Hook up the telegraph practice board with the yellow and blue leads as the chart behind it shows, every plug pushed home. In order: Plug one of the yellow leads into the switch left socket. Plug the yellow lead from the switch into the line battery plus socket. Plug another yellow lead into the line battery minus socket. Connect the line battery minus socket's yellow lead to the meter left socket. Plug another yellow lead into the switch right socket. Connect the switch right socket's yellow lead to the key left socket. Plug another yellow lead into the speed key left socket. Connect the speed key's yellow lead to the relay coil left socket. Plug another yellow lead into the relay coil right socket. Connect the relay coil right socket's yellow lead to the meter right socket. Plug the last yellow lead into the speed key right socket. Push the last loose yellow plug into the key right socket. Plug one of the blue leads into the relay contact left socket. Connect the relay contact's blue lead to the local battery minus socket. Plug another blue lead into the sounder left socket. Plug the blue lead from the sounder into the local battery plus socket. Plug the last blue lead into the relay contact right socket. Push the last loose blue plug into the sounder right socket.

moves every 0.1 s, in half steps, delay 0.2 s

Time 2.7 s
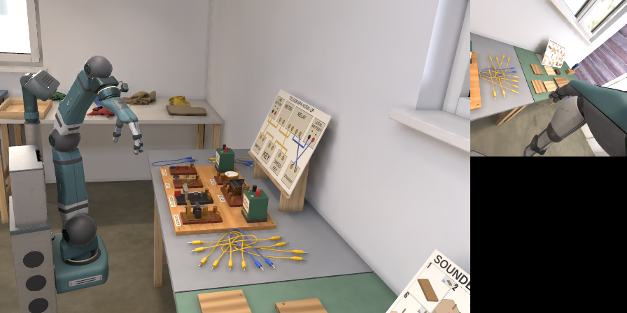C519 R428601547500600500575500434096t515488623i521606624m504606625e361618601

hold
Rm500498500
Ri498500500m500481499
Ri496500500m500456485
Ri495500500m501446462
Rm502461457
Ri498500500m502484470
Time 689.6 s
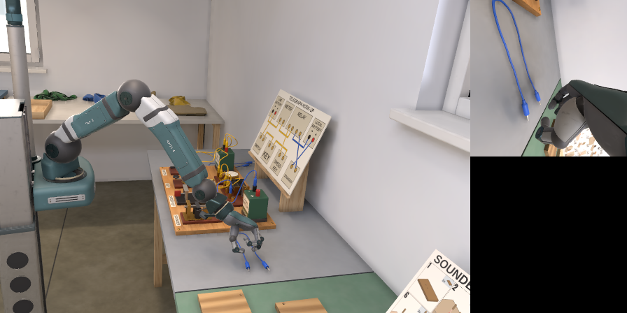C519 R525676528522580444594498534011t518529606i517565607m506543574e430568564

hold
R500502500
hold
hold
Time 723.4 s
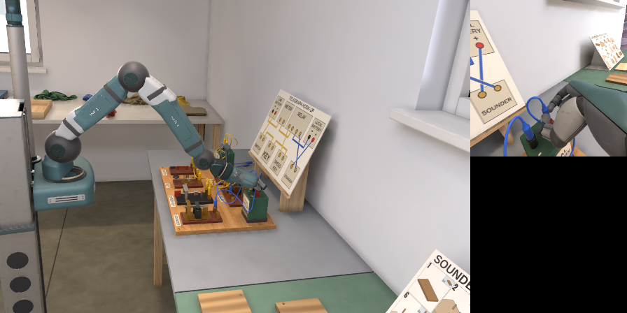C519 R535652600557560557572498430002t520534607i519557608m507545563e425558587

R499516503t500523484i505478484
R499520503t500524484
R499524503
R499526503
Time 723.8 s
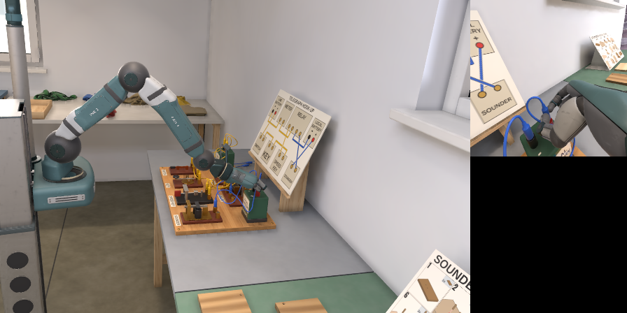C519 R535652601557560557572498430002t520534607i519556608m507545563e425558587

R499524503
hold
Rt501525483i505477483
hold
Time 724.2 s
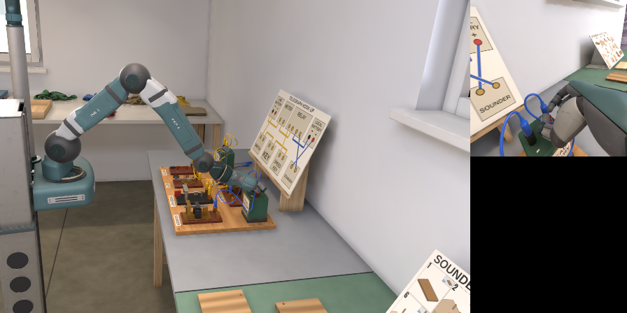C519 R534655600557560557572498430002t520534607i519557608m507545563e426559587

hold
R501504502t502521486i505479485m500500501
R501500502t500512493i502489492m500499505
Rt499500500i500502499m500499509
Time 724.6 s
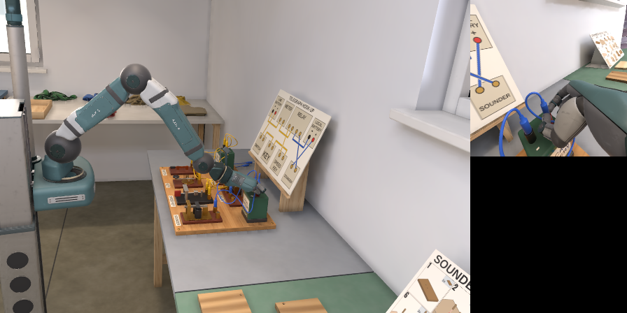C519 R534655601556560557572499430000t519536606i519556608m507545563e426559587

R501498502501500497500t499495502i498506500m500501507
R501492502507502492500i496507500m500500506
R503486501513506486500t499495501
R503482501516506484500t499498499i499502500
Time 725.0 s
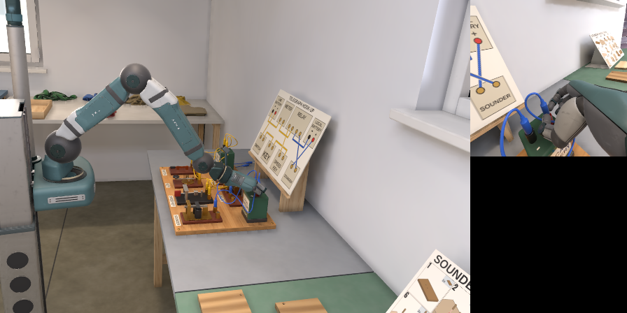C519 R534655601557559557571498430004t518533607i519560608m507544571e426559587

R500482500516506484500t500500499i500499500
R500482500516506484500i500499500
R503482501516506484500
R501482502516504484500
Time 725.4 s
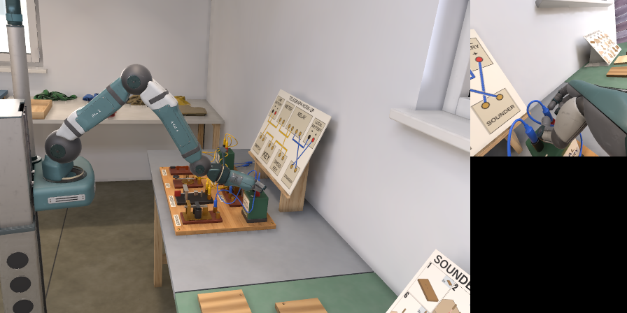C519 R535650601566545560568499426008t517531607i518563608m507544574e427560588

R501484502515504485500
R500490500509502491500
hold
R500500500502500499500
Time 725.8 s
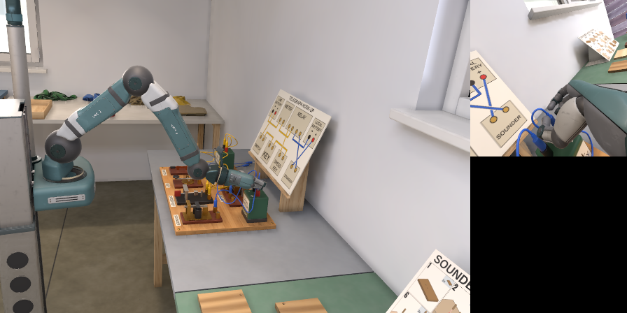C519 R536646601572530562565500424007t517531607i518563608m507544574e428561588

hold
hold
Rt500504500i501495500
hold
Rt500504500i501495500
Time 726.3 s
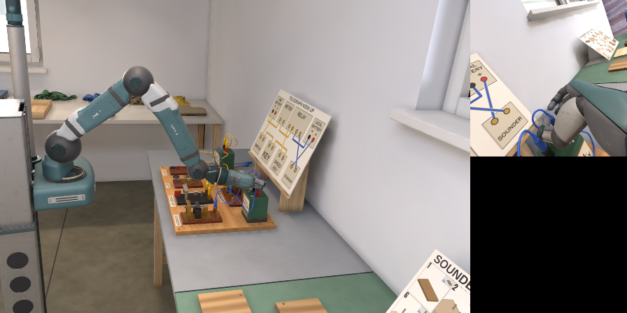C519 R536646601573529562565500424007t517531607i518563608m507544574e428561588

Ri500495500
Rt500497500i500495500
Ri500495500
Rt501503497i501496497
